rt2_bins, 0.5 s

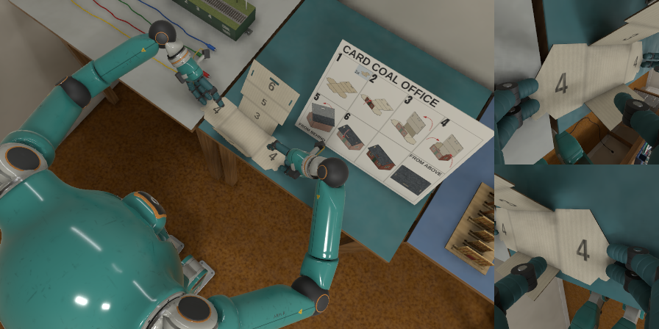R 507 -136 37, 4 62 -78, -3 -78 -63, 60, tips 0 -39 145, 12 38 146, -12 38 146. L 522 127 45, -4 -69 -72, -5 -72 69, 76, tips 0 47 146, 12 -46 146, -12 -46 146. Base. Camera 192 -262 1040, 23 17 -96, 62 -78 1

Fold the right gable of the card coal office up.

0 128 135 136 105 130 126 132 128 128 128 128 128 128 128 128 128 128 121 135 150 126 127 98 128 128 128 128 129 128 128 128 128 128 128 128
